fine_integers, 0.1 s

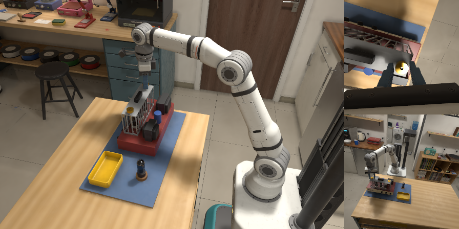R 613 -190 1054, 0 0 -100, 31 -95 0, 34. Base. Camera 315 731 1698, 14 -75 -65, -98 -21 2
61342,-19041,105417,-31022,-4878,-2,3371,0,0,0

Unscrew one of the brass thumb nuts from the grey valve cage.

61315,-19080,105433,-31233,3300,-8,3371,20,0,0
